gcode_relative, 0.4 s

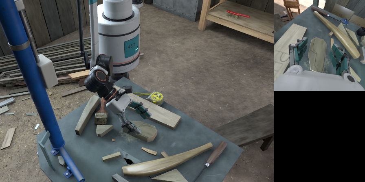R 577 -415 67, 75 22 -62, 28 -96 0, 86. Camera 1001 -901 861, -49 53 -69, 74 68 0

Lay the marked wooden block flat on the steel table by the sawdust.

G91 G1 X-29.7 Y-8.5 Z60.2 A0.0 B0.0 C0.0 S119.5
